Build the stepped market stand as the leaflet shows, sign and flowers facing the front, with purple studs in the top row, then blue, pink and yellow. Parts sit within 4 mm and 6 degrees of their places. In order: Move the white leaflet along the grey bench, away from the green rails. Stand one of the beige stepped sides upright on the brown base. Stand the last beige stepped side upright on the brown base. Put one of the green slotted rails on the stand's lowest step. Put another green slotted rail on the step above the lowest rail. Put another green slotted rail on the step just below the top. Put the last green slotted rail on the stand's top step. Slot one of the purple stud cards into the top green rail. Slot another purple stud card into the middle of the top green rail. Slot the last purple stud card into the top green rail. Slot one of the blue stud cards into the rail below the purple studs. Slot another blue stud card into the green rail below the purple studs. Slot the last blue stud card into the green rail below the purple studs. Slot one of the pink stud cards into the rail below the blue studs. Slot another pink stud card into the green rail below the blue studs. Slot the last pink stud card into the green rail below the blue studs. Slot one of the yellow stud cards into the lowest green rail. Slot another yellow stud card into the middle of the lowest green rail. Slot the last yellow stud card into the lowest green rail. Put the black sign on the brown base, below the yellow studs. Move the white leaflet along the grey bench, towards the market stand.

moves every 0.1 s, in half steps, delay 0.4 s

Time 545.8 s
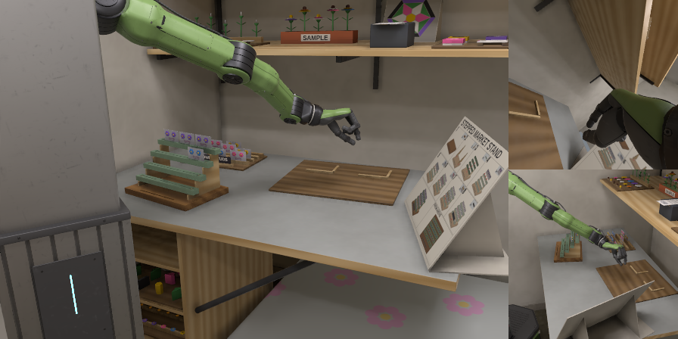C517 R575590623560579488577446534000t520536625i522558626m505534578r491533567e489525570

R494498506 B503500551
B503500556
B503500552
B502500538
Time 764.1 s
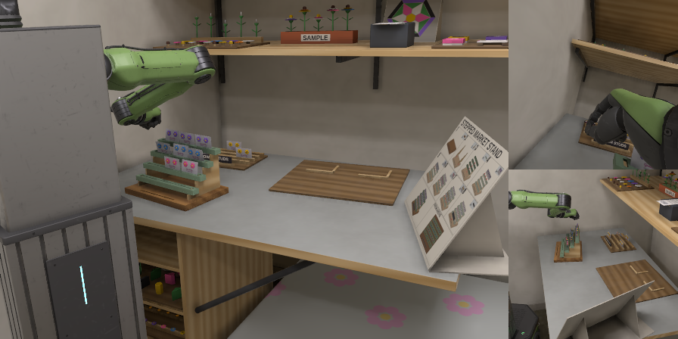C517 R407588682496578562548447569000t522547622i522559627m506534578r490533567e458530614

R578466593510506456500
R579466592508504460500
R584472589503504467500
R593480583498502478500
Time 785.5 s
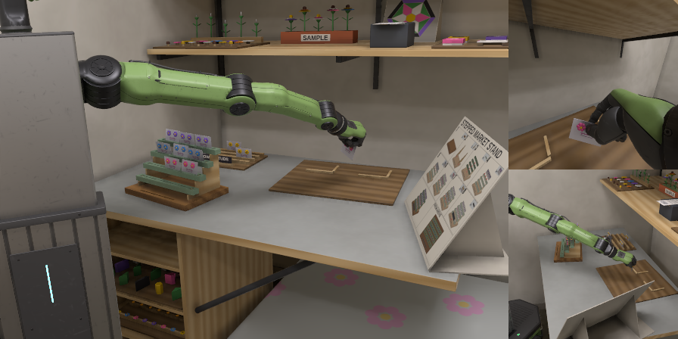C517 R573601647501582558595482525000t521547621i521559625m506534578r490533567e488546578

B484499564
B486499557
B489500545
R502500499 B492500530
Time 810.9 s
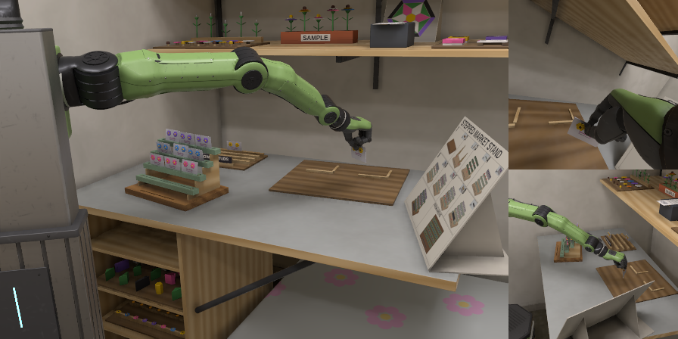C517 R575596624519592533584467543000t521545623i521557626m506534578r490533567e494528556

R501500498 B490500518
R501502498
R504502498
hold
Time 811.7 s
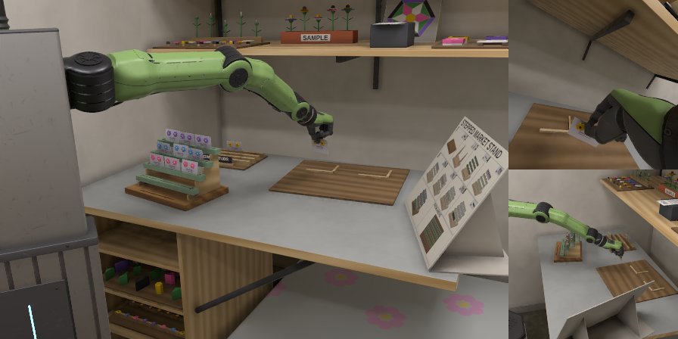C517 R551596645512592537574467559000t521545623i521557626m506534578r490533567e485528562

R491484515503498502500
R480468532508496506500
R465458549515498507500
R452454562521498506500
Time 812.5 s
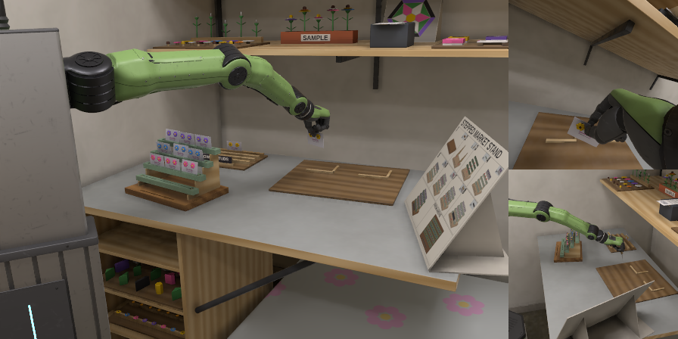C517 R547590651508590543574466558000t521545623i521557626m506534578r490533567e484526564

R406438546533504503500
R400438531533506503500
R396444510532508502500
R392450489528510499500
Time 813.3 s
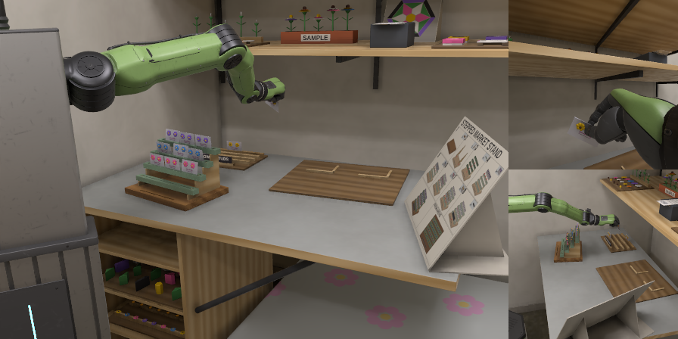C517 R510565675507563577578448535000t521545623i521557626m506534578r490533567e482515565

R411510416494512498500
R415518411487508497500
R422524409480506497500
R427530408476502499500
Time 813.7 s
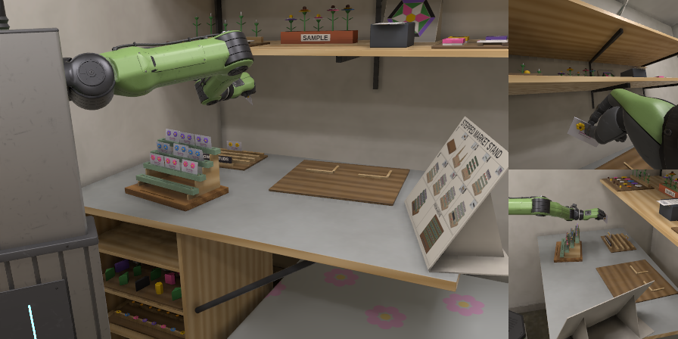C517 R488558665516553583580444521000t521545623i521557626m506534578r490533567e487519558

R429538409471498498500
R430546410466494499500
R431554416463488499500
R432564424460482499500
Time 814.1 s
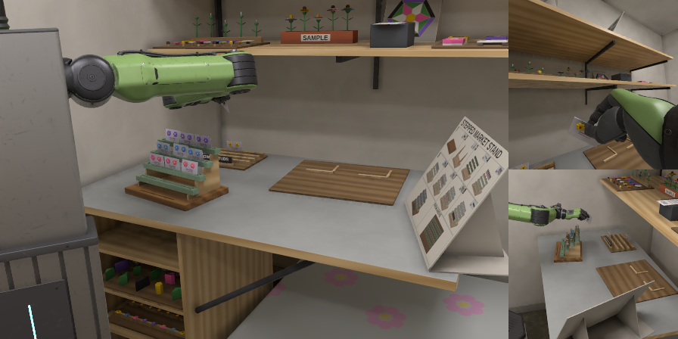C517 R469561645522560577580444520000t521545623i521557626m506534578r490533567e490532553

R435576437456476498500
R438590452456472498500
R448604475462470501500
R464610495468472503500
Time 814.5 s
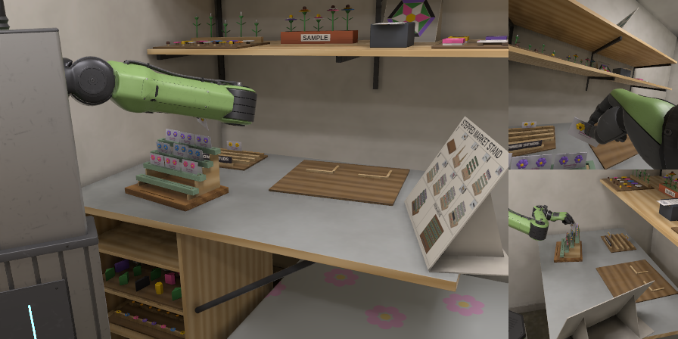C517 R454570625520576561579450536000t521545623i521557626m506534578r490533567e488551549

R481596505478480503500
R495574509488488503500
R503550510493494502500
R504532505496498502500
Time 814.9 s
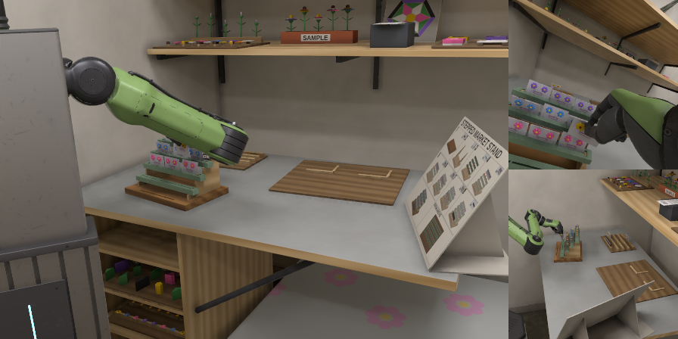C517 R441590614511592538568465564000t521545623i521557626m506534578r490533567e481572542

R500516503
hold
R500498500
hold
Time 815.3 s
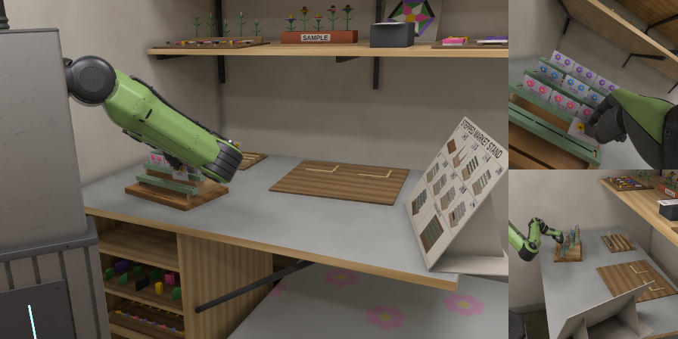C517 R439607615506596527561475575000t521545623i521557626m506534578r490533567e478580536

hold
R500500497501498498500
R501500496500496497500
R501502498
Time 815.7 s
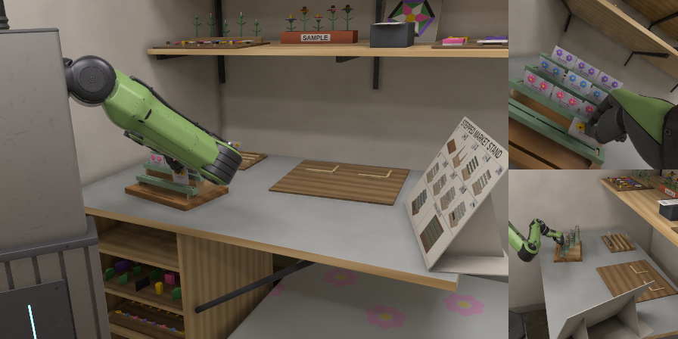C517 R440609616505596527561476575000t521545623i521557626m506534578r490533567e478580535

R500504500
R499506502
R500506500499500502500
R500506500
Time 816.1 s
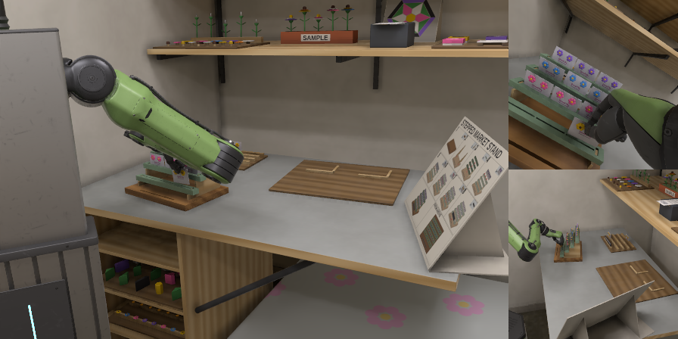C517 R440609615506596527560475576000t521545623i521557626m506534578r490533567e479579535

R497504500
R496502502
R498502503499500502500
R500504500504500505500
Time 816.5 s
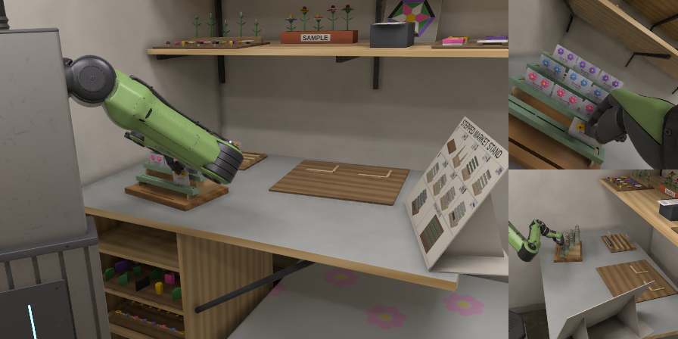C517 R440610615506596526560476576000t521545623i521557626m506534578r490533567e478579535

R504506498508500509500
R510506497508500506500
R510506500505500504500
R506504502503500502500
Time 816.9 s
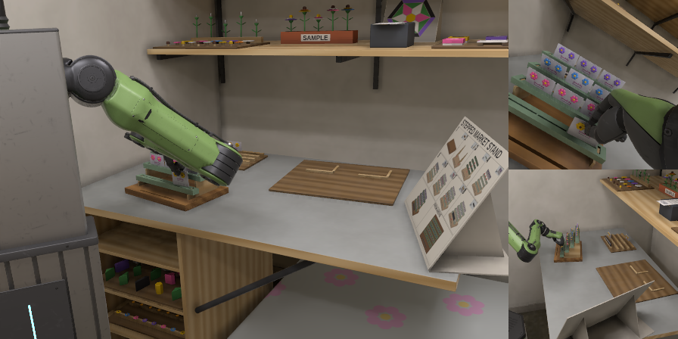C517 R439611616505597526560477577000t521545623i521557626m506534578r490533567e477581535

hold
hold
hold
hold
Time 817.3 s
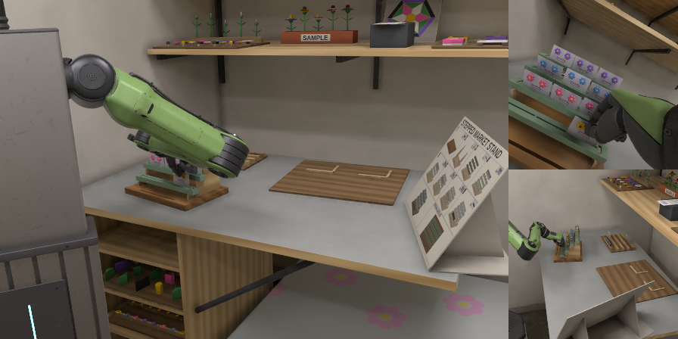C517 R441612616500595531561475575000t521545623i521557626m506534578r490533567e482575534

hold
R502498501
hold
R502500501
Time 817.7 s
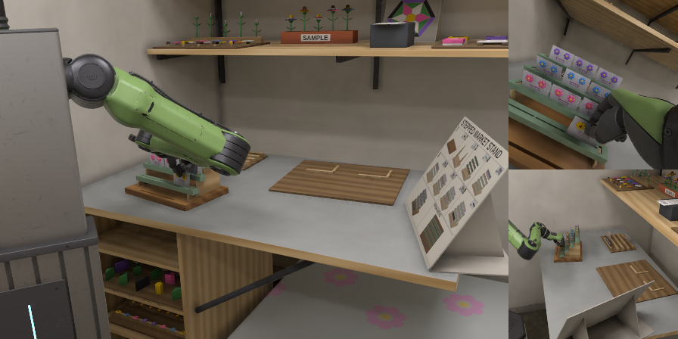C517 R441612616500595531561475575000t521545623i521557626m506534578r490533567e483574533

hold
hold
hold
R500490500e502490501
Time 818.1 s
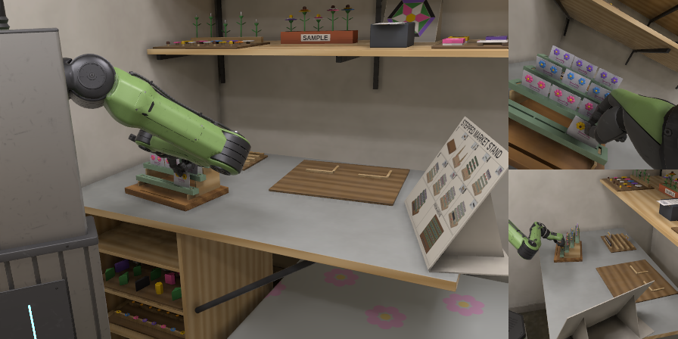C517 R441612616500595532561475575000t521545623i521557626m506534578r490533567e483573534

R500480500e502478501
R500474500e502474501
R500482500
R500494500
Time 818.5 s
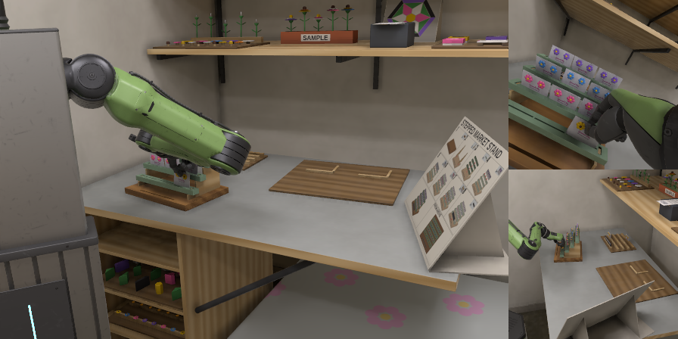C517 R441612616500595531561475575000t521545623i521557626m506534578r490533567e483573534

hold
hold
hold
R497486500498500496500
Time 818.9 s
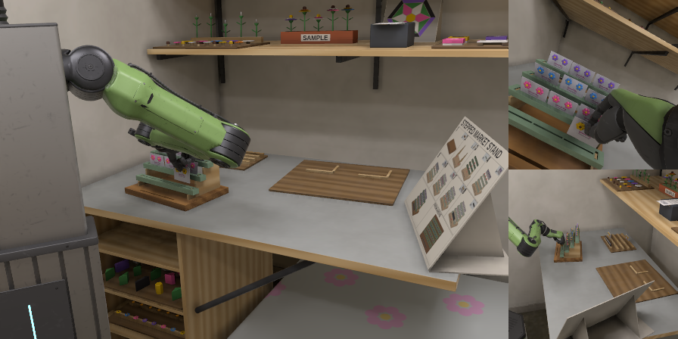C517 R441607616500595532561475575000t521545623i521557626m506534578r490533567e483569534

R494472501496502489500
R493466499494502488500
R492470497493500489500
R497482498
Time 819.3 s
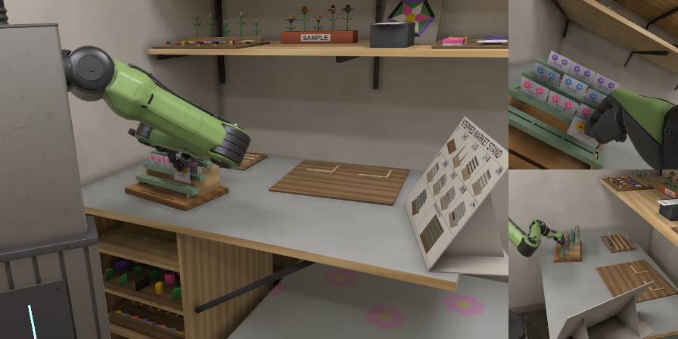C517 R441607616501595531561475575000t521545623i521557626m506534578r490533567e483569534

R500494500498500499500
R502498501500500500500
hold
hold
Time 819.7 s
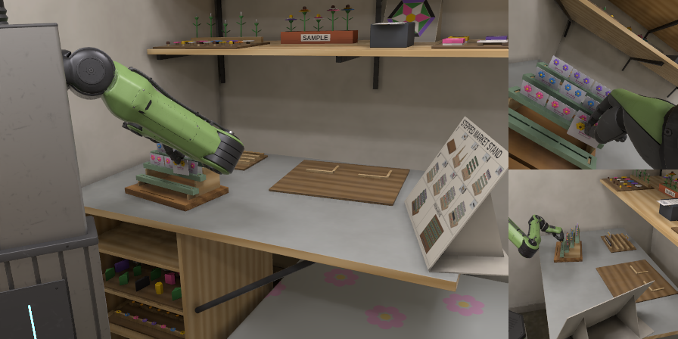C517 R440601616509596527559473576000t521545623i521557626m506534578r490533567e479574537

R498510499e500508500
R498526499e500524500
R500538500e500538500
R500536500e499540502
R500526500e499530502
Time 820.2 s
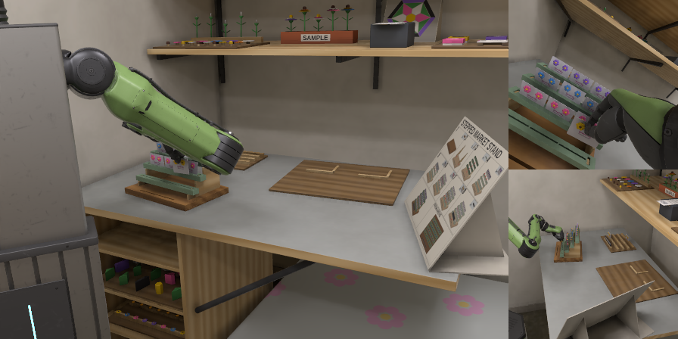C517 R440601616509596527559473576000t521545623i521557626m506534578r490533567e478574537

hold
R498500499
hold
hold
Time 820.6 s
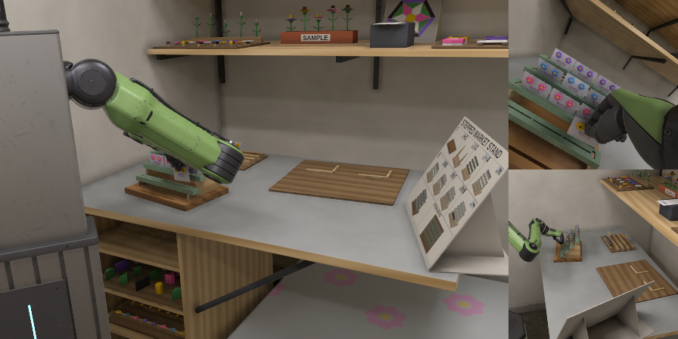C517 R440608616509596527559473576000t521545623i521557626m506534578r490533567e479581537

hold
R500504500
R500506500500498500500
R500506500
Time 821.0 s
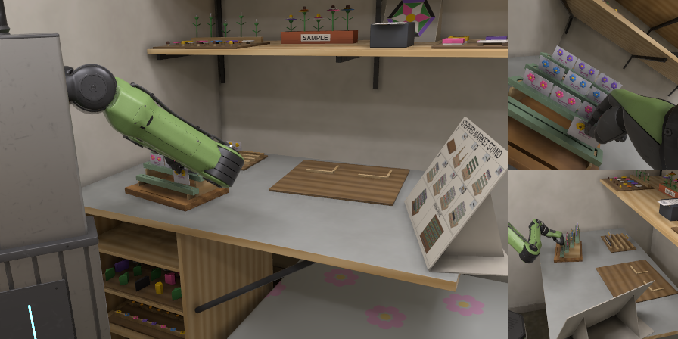C517 R440609616509596527559473576000t521545623i521557626m506534578r490533567e479582537

R500506500
R500506500499500502500
R497504500
R496502502
R498502503
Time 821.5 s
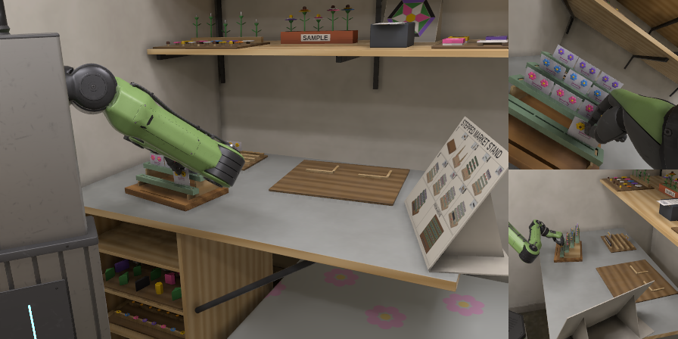C517 R440610616508596527559473576000t521545623i521557626m506534578r490533567e479582537

R500504500503500502500
R502506497507500508500
R507506498509500507500
R508504499508500506500
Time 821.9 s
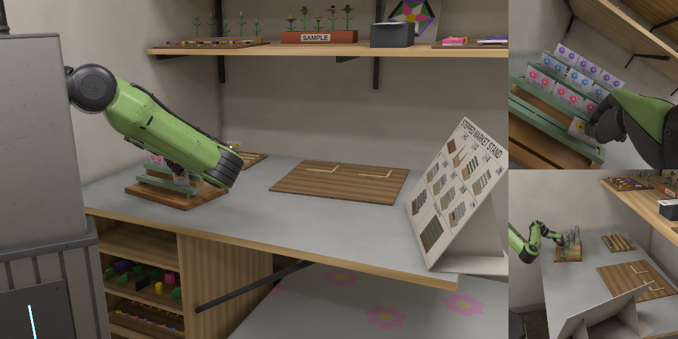C517 R440611616508596527559474576000t521545623i521557626m506534578r490533567e478583536

R504502501
hold
hold
hold
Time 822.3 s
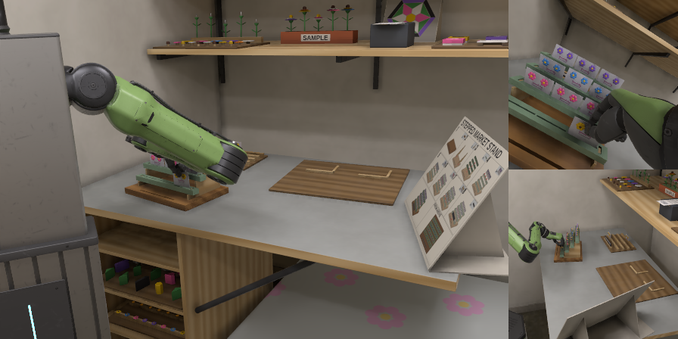C517 R440612616504595531560473575000t521545623i521557626m506534578r490533567e482579535

hold
R500506500e502504501
R500512500e502512501
R500512500e500512500
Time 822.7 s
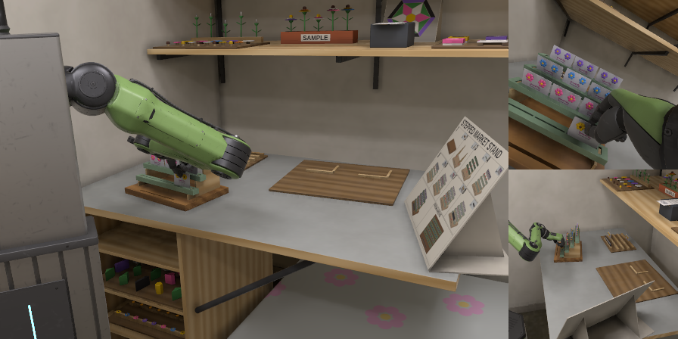C517 R441612616503595532560473575000t521545623i521557626m506534578r490533567e483577535

hold
hold
hold
Rt501494502i500499500
Rt502489503i500499500
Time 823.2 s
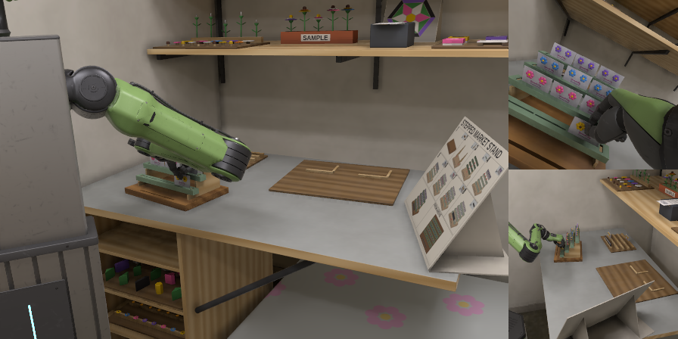C517 R441614616503595532560473575000t521545623i521557626m506534578r490533567e483578535

Rt503485503i500499500
Rt503485502
Rt500493501i500501500
Rt497503499
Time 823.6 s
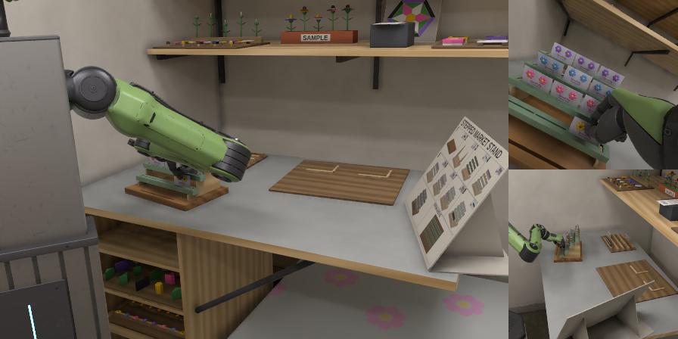C517 R441614616503595532560473575000t522545623i521557626m506534578r490533567e483578535

Rt496508499
hold
hold
hold
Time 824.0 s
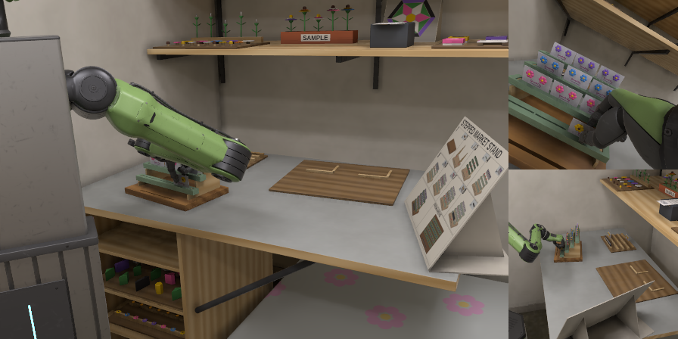C517 R441614616503595532560473575001t524529626i521556626m506534578r490533567e483578535

hold
R500492500501498498500
R500486503504496498500
R504486505504496498500
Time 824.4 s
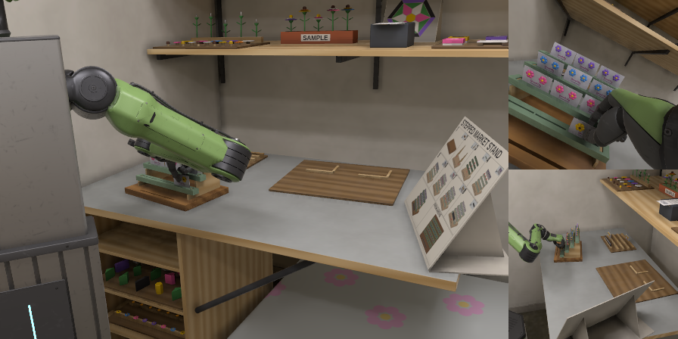C517 R441614616503595532560473575000t521536625i521557626m506534578r490533567e483578535

R507490508502500497500
R505494509
R505498509501500498500
hold
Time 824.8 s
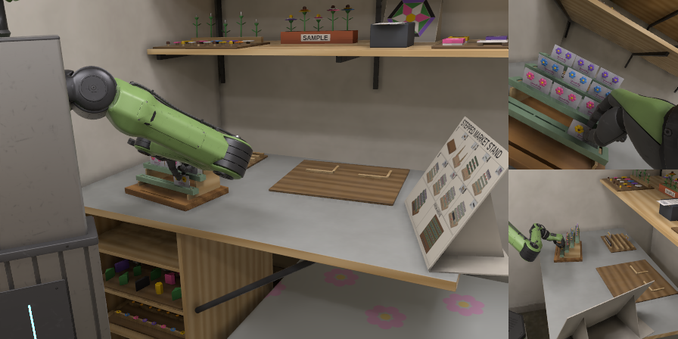C517 R441613616503594534559471575000t521537625i521557626m506534578r490533567e485576536

Rt499501499
R496502492
R491502488499500502500t498502499
R491502488499500502500t499501500
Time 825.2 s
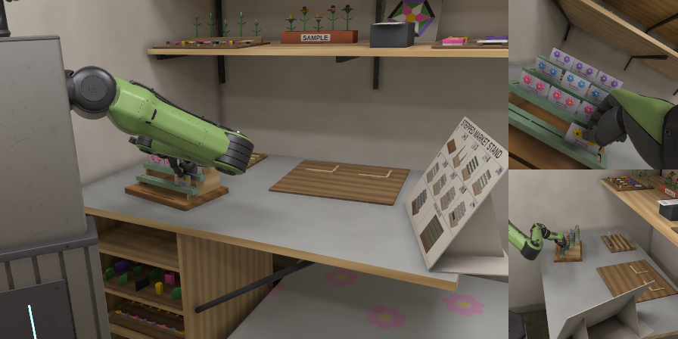C517 R443611618505593535558469575000t521537625i521557626m506534578r490533567e485574537

R493502492499500502500
R496502495t501499501
R497502498t501499500
R497500498
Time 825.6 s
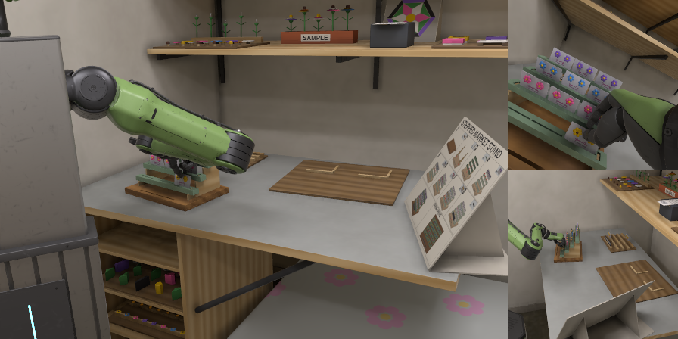C517 R442611617504594535558469575000t520538624i521558626m506534578r490533567e486574537

hold
R498492499
R498486499501500498500
R497480498504500498500
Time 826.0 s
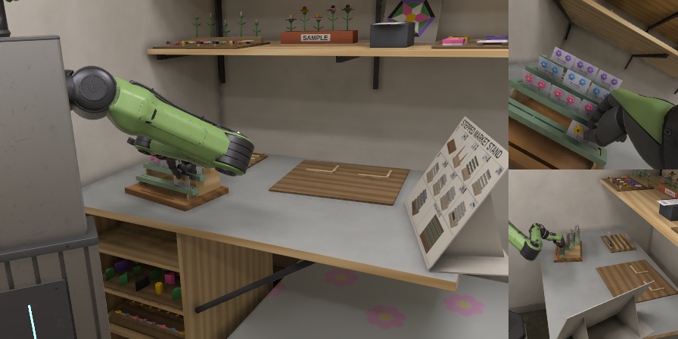C517 R441612616503594534558471576000t520537625i521557626m506534578r490533567e485575536

R494474495504500498500
R490462497504500495500
R486450505505498491500
R481438518504494488500
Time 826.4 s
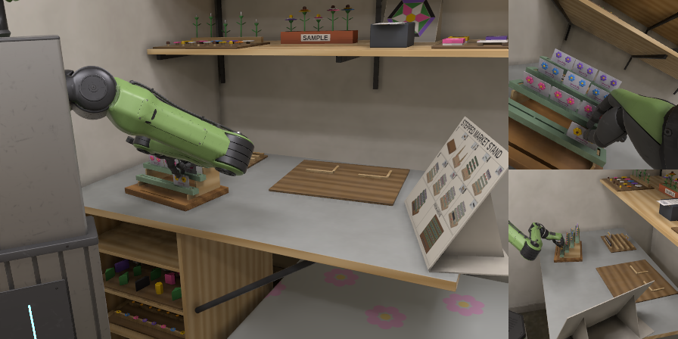C517 R441610615504594535558470575000t520537624i521557626m506534578r490533567e485575536

R481428531504490482500
R489426547500490477500
R499430563494492475500
R510438581490494474500
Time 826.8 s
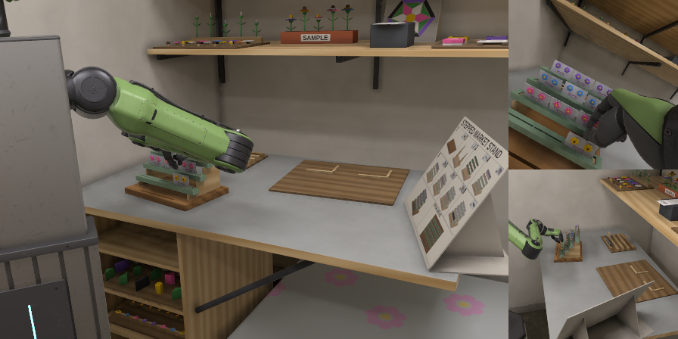C517 R439602615507592538557465575000t520537624i521557626m506534578r490533567e484575539

R522444593486494476500
R531452603483494479500
R541462608482496484500
R548474611481496488500
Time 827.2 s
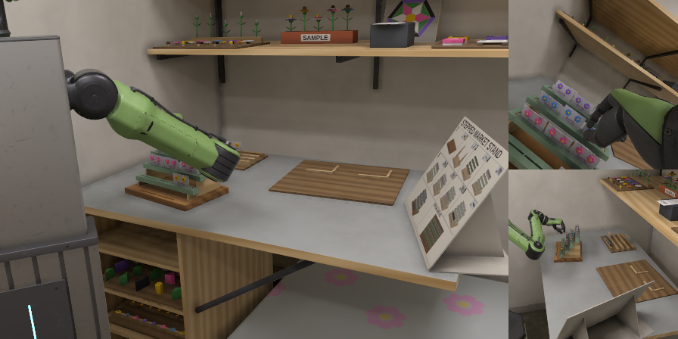C517 R437587625518591537546458579000t520537624i521557626m506534578r490533567e473583550

R556488610482496491500
R565504606485498496500
R572518599488500499500
R578534589493500502500
